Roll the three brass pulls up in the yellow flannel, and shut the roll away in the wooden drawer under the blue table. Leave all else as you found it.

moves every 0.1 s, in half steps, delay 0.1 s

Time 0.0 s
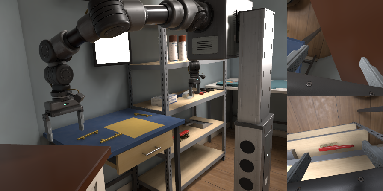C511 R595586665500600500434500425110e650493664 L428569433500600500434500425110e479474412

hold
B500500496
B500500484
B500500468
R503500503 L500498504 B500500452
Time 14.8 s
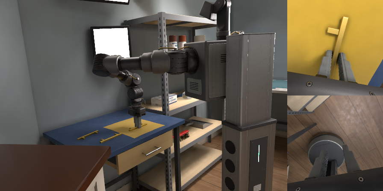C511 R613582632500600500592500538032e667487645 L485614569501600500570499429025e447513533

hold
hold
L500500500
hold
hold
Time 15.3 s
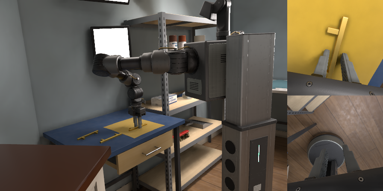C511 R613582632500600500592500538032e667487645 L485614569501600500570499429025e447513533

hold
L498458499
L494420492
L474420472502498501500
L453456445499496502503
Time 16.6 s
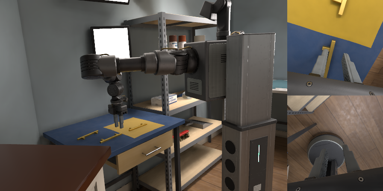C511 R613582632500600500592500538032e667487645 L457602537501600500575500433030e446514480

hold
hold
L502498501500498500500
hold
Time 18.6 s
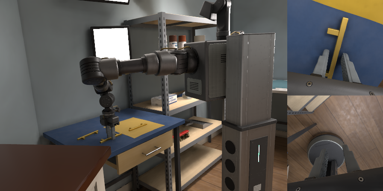C511 R613582632500600500592500538032e667487645 L449614531501600500574499433020e447516478

hold
hold
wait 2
L502466501
L505438504
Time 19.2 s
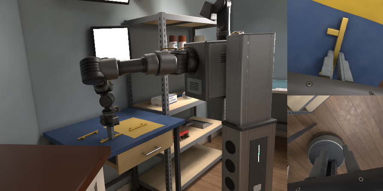C511 R613582632500600500592500538032e667487645 L449613531501600500574499433009e447516477

L520432520
L539452540500502500500
L559474563
L570490578500504500500
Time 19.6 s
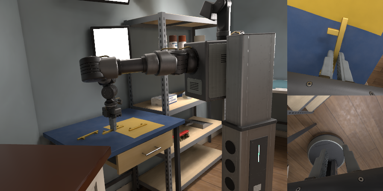C511 R613581632500600500592500538032e667487645 L454603536500600501574500432009e447515478

L579498583
L582498583500504500500
R501500498 L582498583500504500500e497482631
L582498583e506484633
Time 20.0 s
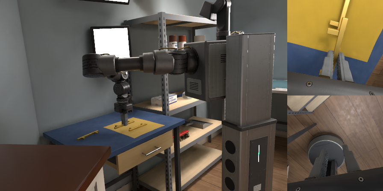C511 R613582632500600500592500538032e667487645 L471602554500600500572500431009e443511506

L580498584501504498500e517484632
L577498579
L550498552
hold
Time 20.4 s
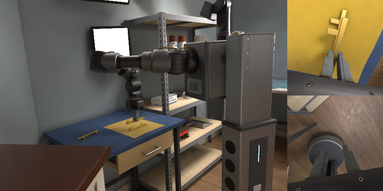C511 R613582632500600500592500538032e667487645 L485602569500600500571500429009e446509529

L502498501500500500500
hold
hold
L502526501
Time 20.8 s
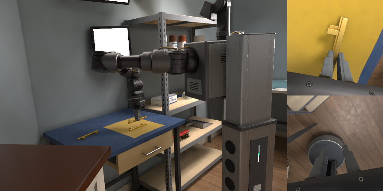C511 R613582632500600500592500538032e667487645 L485602569500600500571500429009e447509530

L500548500
L498550499
L498532499501500498516
L500514500
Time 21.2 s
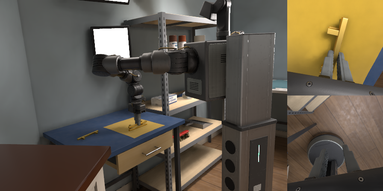C511 R613582632500600500592500538032e667487645 L485610569500600500571499429009e447513531

hold
hold
hold
hold
hold
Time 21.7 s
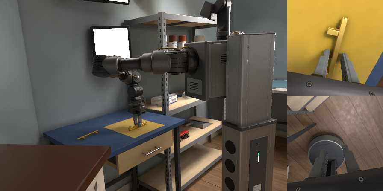C511 R613582632500600500592500538032e667487645 L485611569501600500571499429025e447514531

hold
L494462498
L481430494
L450436488500498500500
L418468478499494502503
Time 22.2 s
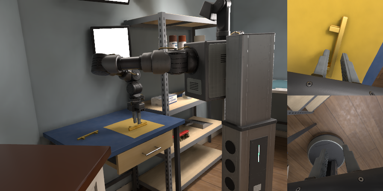C511 R613582632500600500592500538032e667487645 L483603569501600501571500429025e445509525

L395494474499492502500e487494422
L385500473500492500500e491496423
L385504473500492500500
L385502473500492500500
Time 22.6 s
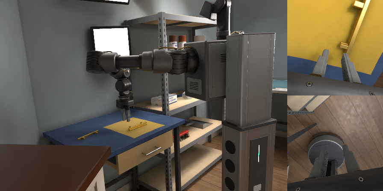C511 R613582632500600500592500538032e667487645 L465601564501600500574499432028e443508513

L385502473499490502500
L385502473499490502500
L385504473500492503503
L385504473502492501500
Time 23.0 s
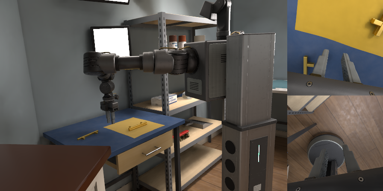C511 R613582632500600500592500538032e667487645 L440601558501600500578499438028e443510502

L385504473502492501500
L394502476499492502500
L429502483
L468500494
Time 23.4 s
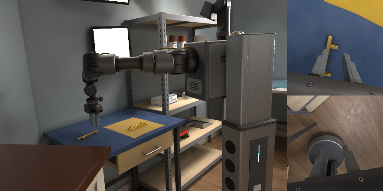C511 R613582632500600500592500538032e667487645 L421602553501600500581499441031e443511502

hold
L502498501502500501500
hold
hold
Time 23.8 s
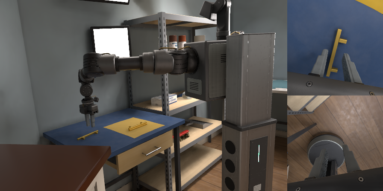C511 R613582632500600500592500538032e667487645 L417602553501600500581500442031e443511502

L489526485
L478548470500502500500e501508496
L477554469e498514499
L485540484
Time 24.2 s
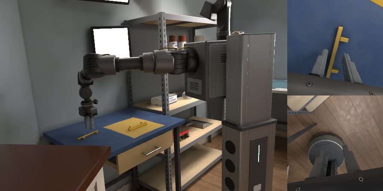C511 R613582632500600500592500538032e667487645 L415606550501600500581499442031e443512502

L495530493
L500522497
L502512501
hold
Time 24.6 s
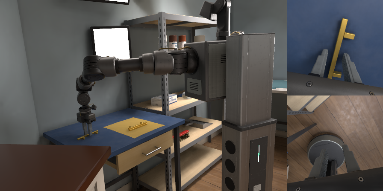C511 R613582632500600500592500538032e667487645 L413614548501600500581499441031e443515503

L500500500
L501500498500500500468
hold
hold
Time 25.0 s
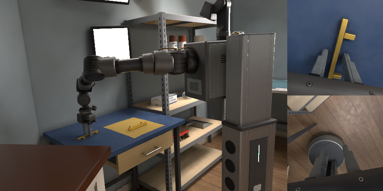C511 R613582632500600500592500538032e667487645 L413614548501600500581500441022e443515503

hold
hold
hold
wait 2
L500468500
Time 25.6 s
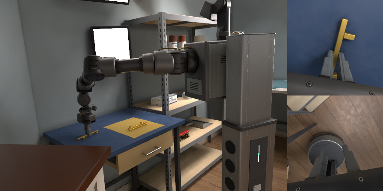C511 R613582632500600500592500538032e667487645 L413614548501600500581500441009e443515503

L504438501500496500500
L520430507500476500500
L540450512500452500500
L564474519497426500500
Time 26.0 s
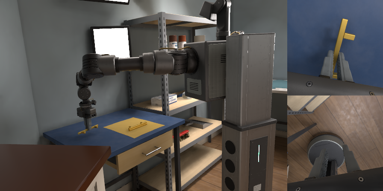C511 R613582632500600500592500538032e667487645 L416604548501600500586500450009e443512500

L577490522498410499500
L585498524498400499500
L587500526500398500500e499500504
L587498526500398500500e498496511
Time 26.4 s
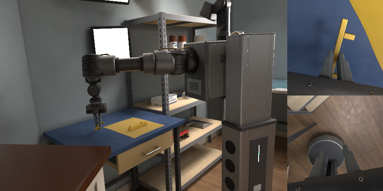C511 R613582632500600500592500538032e667487645 L430602553500600500600500508009e443512498

L588498524500398500500e498496517
L586500523500398497500e498500520
L585500524500398497500e499500528
L584498526498398499500
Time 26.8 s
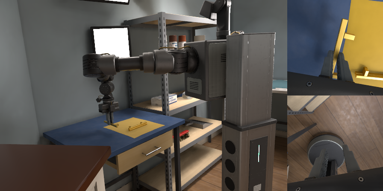C511 R613582632500600500592500538032e667487645 L449602558500600500565500576009e443512502

L584496526500398500500
L587498526500398500500
L588500524500398500500e505492555
L586500523498398499500e507484568
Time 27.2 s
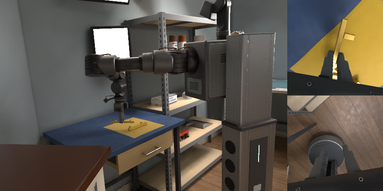C511 R613582632500600500592500538032e667487645 L466602563500600500503500600009e443512512

L585498524498396499500e509484572
Re500498500 L585496524500396497500e513494573
L581498523500402497500
L553500515500436500500
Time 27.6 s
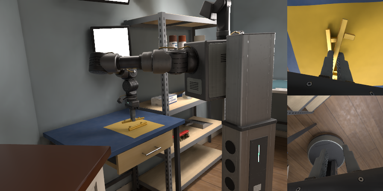C511 R613582632500600500592500538032e667487645 L482602568500600500439500579009e445510526

L523498507500472500500
hold
hold
hold
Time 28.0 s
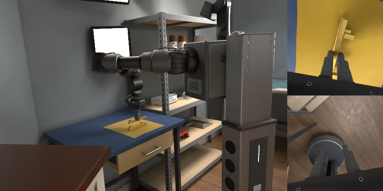C511 R613582632500600500592500538032e667487645 L485602569500600500430500571009e446510529

L500518500
L500534500
L501536498
L500524500500500500516
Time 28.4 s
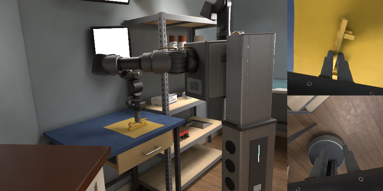C511 R613582632500600500592500538032e667487645 L485606569500600500430500571009e446513529

hold
hold
hold
hold
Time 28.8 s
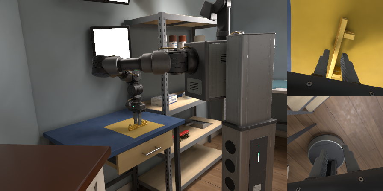C511 R613582632500600500592500538032e667487645 L485608569500600500430500571025e446514530

hold
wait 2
R465518480500502500500 L507466504500506500500
R427536459500504500500 L516438509500516500500e505454512
R402548445501506498500 L534444522500546500500e514452539
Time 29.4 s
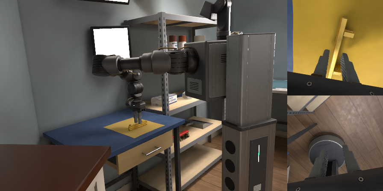C511 R607585628500600500593500537032e659489646 L487602570500600500433500574025e447511530

R400546447501508498500 L549476532500576500503e524468566
R402546448500508500500 L565496541500594500500
R405548448500506503500 L571500546500598500500
R406550446502506501500 L574504546500598500500
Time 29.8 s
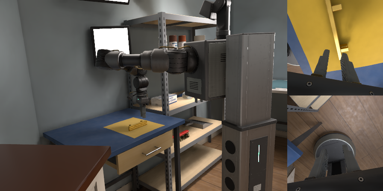C511 R588594618501600500595499532032e634497645 L498599577500600500484500599028e452507545

R410542450500506500500 L572502545500598500500
R438528464 L572500545500600500500e549496580
R475512486 L571502544500598500500e553496576
L572500545501598498500e560494571
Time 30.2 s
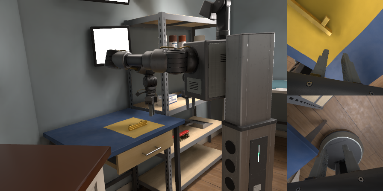C511 R575600611501600500595499530032e620503641 L510600585500600500541500591028e460507558

L574500546501598498504
L571500547501598498500
L565504541500592500500
R498500499 L543502527502562501500
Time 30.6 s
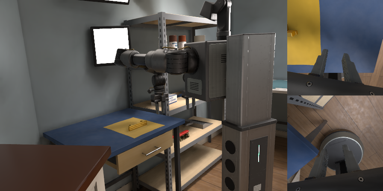C511 R576600611501600500595499530032e620503641 L525600595501600499592500540032e474507574

L519500512
hold
hold
hold
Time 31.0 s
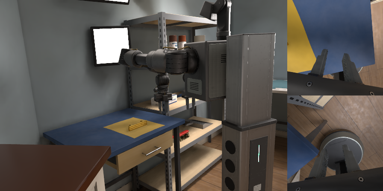C511 R575600611501600500595499530032e620503641 L528600597500600500596500529032e477506576

hold
hold
hold
hold
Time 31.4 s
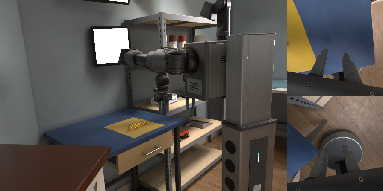C511 R576600611501600500595500530032e620503641 L528600597500600500596500529032e476507576

B494500497
B484500492
R503498497502502501500 B472500486
B461501480
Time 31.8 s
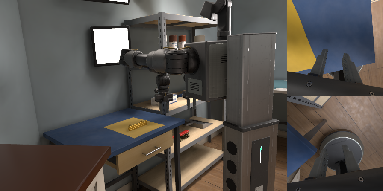C511 R579601607501600500596499528032e625503635 L531601593500600500596500527032e480507573

R504496493502500501500 B452501475
R503498497 B444501472
L500500500 B437502469
B434502466
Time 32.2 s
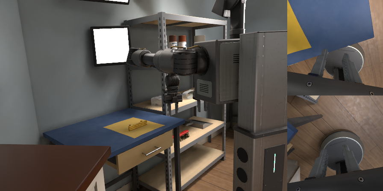C511 R593600590500600500598500521032e637503619 L544600580500600500598500520032e489507565

B432502466
B432502467
L500500500 B434502467
R500500500 B440502470
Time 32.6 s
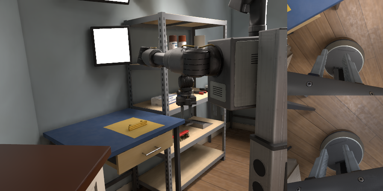C511 R613600560500600500600500510032e662503581 L563600556500600500600500509032e508507546

B446501473
B453501478
B464501482
R496500503 L497502501 B475501487
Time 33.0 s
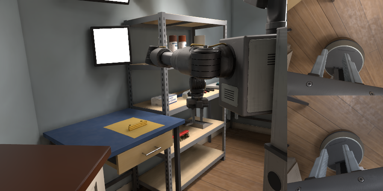C511 R623600541500600501600500503032e674503558 L573600540500600500600500502032e518507534

R497502505 B487500494
L497504505498500499500 B498500503
B507500512
B515501523
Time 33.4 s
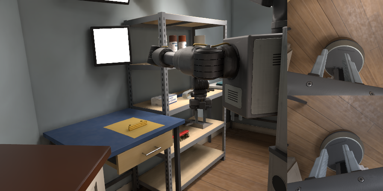C511 R622600539500600500600500503032e673503556 L573600538500600500600500503032e517507532

L498500499 B523501535
R497500501 B529501545
B535502554
B540502564
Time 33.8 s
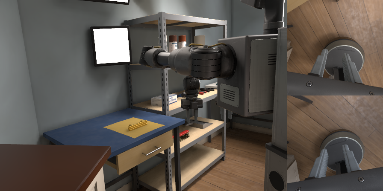C511 R610600547500600500599500514032e662503567 L561600541500600500599500513032e509507530

B544503570
L496500499 B547503576
R497500497 L497500497 B550504580
B550504580
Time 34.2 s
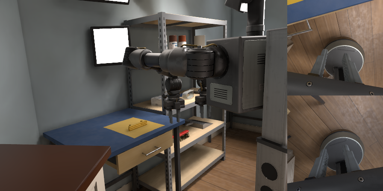C511 R578600562500600500593500537032e620503595 L532600543500600500593500537032e482507518

B549504579
B548504577
B545503572
B542503567
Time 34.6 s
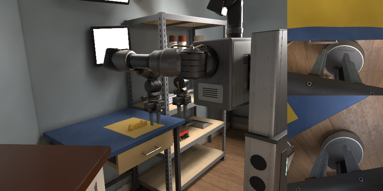C511 R546600567500600500582500557032e580503609 L505600539500600500582500557032e463507504

B537503559
B532502550
R502498499 L502498499 B525501538
B517501527
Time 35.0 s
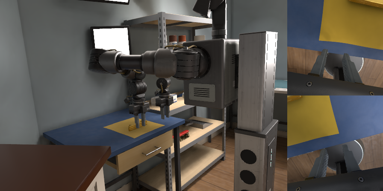C511 R526600567500600500573500568032e556503613 L489601534501600500574499568032e453507494

R505498502 L505498502 B510501518
R507498502 L505498502
hold
hold
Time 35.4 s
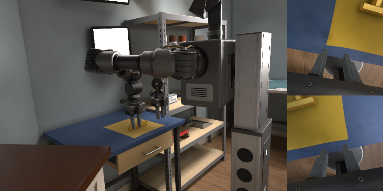C511 R521600568500600500571500571032e546503615 L486600533500600500571500570032e450507490

hold
hold
hold
hold
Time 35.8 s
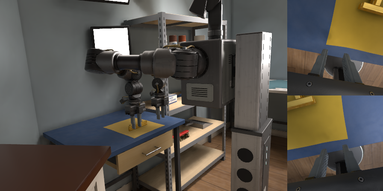C511 R521600567500600500570500571032e546503615 L485600532500600500571500571032e450507490

hold
R500530506 L502530506 B500500500
R500558511 L502558510
R500568513500502500500 L502568510
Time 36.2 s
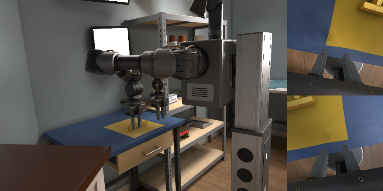C511 R521606568500600500570500571032e546508615 L486606533500600500571500571032e450511491

R498554511 L499552509
R500536504 L501536502
R502524499 L502524499501500502500
R502512499 L501512497
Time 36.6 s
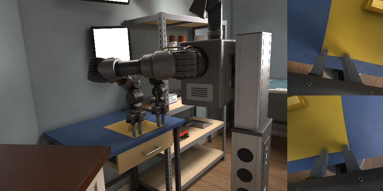C511 R521613570500600500571500571032e546513616 L486614534500600500571500571032e451517492

R500506500500500500489 L500506500500500500489
R497506499 L503506503
R496506495499500498490 L506506504500500500490
R493506494499500498490 L507506506500500500490
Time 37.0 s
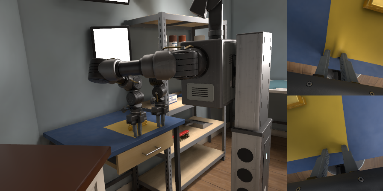C511 R521614569500600500571500571022e546514615 L486614534500600500571500571022e451518493

R493506494500500500490 L507506506500500500490
R493506494500500500491 L507506508499500498490
R493506494500500500494 L507506506499500498492
R496506495499500498495 L503506503500500500494
